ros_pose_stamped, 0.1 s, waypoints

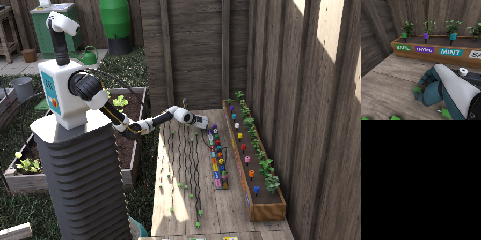R 658 -216 25, 41 49 -77, 77 -64 0, 11, tips 15 29 124, 15 65 125, 7 44 74, -10 40 66, -21 39 59. Base. Camera -620 -1613 1066, 55 69 -47, 76 -65 -6
pose: {position: {x: 0.6584, y: -0.2158, z: 0.0251}, orientation: {x: -0.851, y: -0.401, z: -0.308, w: 0.144}}
gripper: {position: 0.0110}
thumb: {thumb_x: 0.0150, thumb_y: 0.0286, thumb_z: 0.1242}
index: {index_x: 0.0152, index_y: 0.0650, index_z: 0.1250}
middle: {middle_x: 0.0066, middle_y: 0.0440, middle_z: 0.0742}
ring: {ring_x: -0.0098, ring_y: 0.0400, ring_z: 0.0657}
little: {little_x: -0.0213, little_y: 0.0391, little_z: 0.0594}
base: {forward: 0.0000, left: 0.0000, turn_left: 0.000}

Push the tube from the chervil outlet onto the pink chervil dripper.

pose: {position: {x: 0.6597, y: -0.2143, z: 0.0171}, orientation: {x: -0.850, y: -0.400, z: -0.312, w: 0.144}}
thumb: {thumb_x: 0.0150, thumb_y: 0.0287, thumb_z: 0.1242}
index: {index_x: 0.0151, index_y: 0.0648, index_z: 0.1250}
middle: {middle_x: 0.0065, middle_y: 0.0437, middle_z: 0.0734}
ring: {ring_x: -0.0099, ring_y: 0.0409, ring_z: 0.0654}
little: {little_x: -0.0206, little_y: 0.0393, little_z: 0.0592}
base: {forward: 0.0003, left: 0.0008, turn_left: 0.001}
